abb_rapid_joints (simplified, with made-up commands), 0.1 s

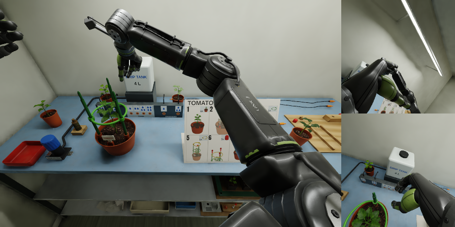R joints 100 23 -76 66 60 -89 86, 666 -146 1175, 15 29 -95, 77 -64 -8, 29, tips 13 23 125, 21 67 125, 5 67 125, -10 40 66, -22 39 60. L joints 53 17 2 116 92 -66 66, 400 76 1380, -33 -94 7, -90 29 -34, 96, tips 15 12 123, 21 -106 124, 4 -106 125, -13 -107 122, -28 -104 102. Torso joints 447. Base. Head -30 40. Camera 98 -42 1426, 66 -38 -64, -50 -87 0
T_ROB_R: MoveAbsJ [100.1,23.0,-75.9,66.2,60.5,-89.4,85.6], v10, fine, tool0;
T_ROB_R: g_MoveTo 29.1;
T_ROB_R: Set_thumb [13.0,22.9,125.0];
T_ROB_R: Set_index [21.1,67.2,124.8];
T_ROB_R: Set_middle [4.6,66.8,125.3];
T_ROB_R: Set_ring [-9.7,40.2,66.3];
T_ROB_R: Set_little [-21.6,39.1,59.8];
T_ROB_L: MoveAbsJ [52.6,16.8,1.6,116.5,91.9,-66.0,66.2], v10, fine, tool0;
T_ROB_L: g_MoveTo 96.0;
T_ROB_L: Set_thumb [15.0,12.0,123.1];
T_ROB_L: Set_index [21.1,-105.6,124.2];
T_ROB_L: Set_middle [4.0,-106.2,125.3];
T_ROB_L: Set_ring [-12.6,-106.9,121.5];
T_ROB_L: Set_little [-28.1,-104.4,102.2];
Set_torso [446.9];
Set_base [0.0,0.0,0.0];
Set_head [-30.0,39.9];

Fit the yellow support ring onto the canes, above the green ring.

T_ROB_R: MoveAbsJ [98.6,31.3,-77.2,73.7,61.8,-87.7,85.1], v400, fine, tool0;
T_ROB_R: g_MoveTo 29.0;
T_ROB_R: Set_thumb [13.0,23.3,124.7];
T_ROB_R: Set_index [21.0,67.4,124.7];
T_ROB_R: Set_middle [4.9,66.9,125.7];
T_ROB_R: Set_ring [-9.8,40.2,65.9];
T_ROB_R: Set_little [-21.4,39.1,59.3];
T_ROB_L: MoveAbsJ [52.9,16.8,1.6,116.4,91.8,-66.0,66.4], v20, fine, tool0;
Set_torso [445.4];
Set_base [-0.1,-0.2,0.0];
